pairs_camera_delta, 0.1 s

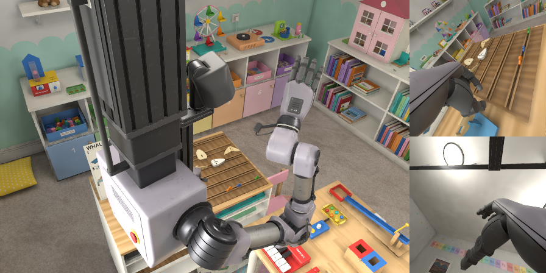R 267 -167 961, 39 -61 69, 2 -75 -67, 96, tips 15 -12 123, 26 105 124, 5 106 125, -16 106 122, -40 102 103. L -43 243 1703, 0 76 65, -18 64 -75, 13, tips 15 -27 124, 22 -66 126, 5 -43 74, -11 -40 66, -27 -38 59. Base. Camera 1388, 2 -77 -64

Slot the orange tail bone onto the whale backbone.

R: position x=+0 y=+0 z=+0 rotation rx=+0.0 ry=-0.1 rz=+0.0 thumb thumb_x=+0 thumb_y=+0 thumb_z=+0 index index_x=+0 index_y=+0 index_z=+0 ring ring_x=+0 ring_y=+0 ring_z=+0 | L: position x=+44 y=-2 z=+17 rotation rx=+0.2 ry=+7.0 rz=+4.9 grip=-1 thumb thumb_x=+0 thumb_y=+0 thumb_z=+0 index index_x=+0 index_y=+0 index_z=+0 middle middle_x=+0 middle_y=+0 middle_z=-1 ring ring_x=+0 ring_y=+0 ring_z=-1 little little_x=+0 little_y=+0 little_z=+0
